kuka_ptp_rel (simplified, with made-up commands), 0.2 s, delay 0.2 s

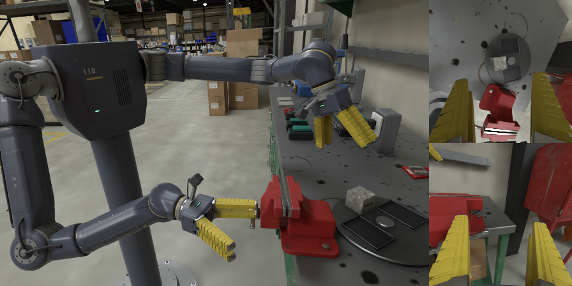R joints 23 17 -48 106 -28 -51 -102, 675 -38 82, 98 21 0, 21 -98 -1, 110. L joints 81 38 -73 82 -147 100 -102, 777 286 190, 42 3 -91, 84 -39 38, 110. Camera 914 -388 480, -62 68 -40, 75 65 -6

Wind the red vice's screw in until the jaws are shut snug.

R: PTP_REL {A1 -2.40, A2 -3.36, A3 -0.59, A4 -3.68, A5 -8.06, A6 1.36, A7 4.09}
R: GRIP(110.1)
L: PTP_REL {A1 0.01, A2 0.11, A3 -0.02, A4 0.23, A5 -0.04, A6 0.08, A7 0.18}
